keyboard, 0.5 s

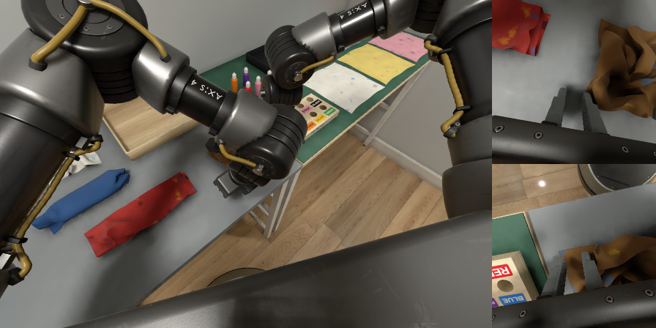R 76 481 383, 0 100 0, -74 0 -68, 25. L -40 481 274, -27 91 30, 74 0 67, 25. Base. Head -14 55. Camera 516, 0 82 57, 100 0 0

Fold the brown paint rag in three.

R> f8 s1 L> a1 f9 w8 k4 e7 l3
